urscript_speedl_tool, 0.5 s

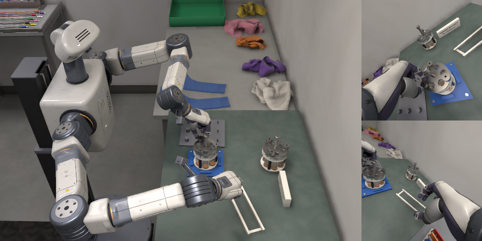R 93 887 704, 1 95 31, 84 -18 51, 38, tips 14 20 125, 24 73 125, 6 73 125, -10 40 66, -22 39 60. L 38 957 1023, 0 100 0, -99 0 -17, 1, tips 5 -35 125, 26 -58 126, 7 -45 71, -10 -41 64, -22 -40 58. Camera 1069, -3 65 76, 100 4 0

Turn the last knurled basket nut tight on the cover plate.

speedl(in_tool([0.000, 0.000, 0.000, 0.00, 0.00, 0.00]), a=5) # right
rq_move(153) # right
set_thumb([0.000, 0.000, 0.000]) # right
set_index([0.000, 0.000, 0.000]) # right
set_middle([0.000, 0.000, 0.000]) # right
set_ring([0.000, 0.000, 0.000]) # right
set_little([0.000, 0.000, 0.000]) # right
speedl(in_tool([0.000, 0.000, 0.000, 0.00, 0.00, 0.00]), a=5) # left
rq_move(227) # left
set_thumb([0.008, 0.026, 0.002]) # left
set_index([-0.008, -0.025, 0.003]) # left
set_middle([0.000, 0.000, 0.000]) # left
set_ring([0.000, 0.000, 0.000]) # left
set_little([0.000, 0.000, 0.000]) # left
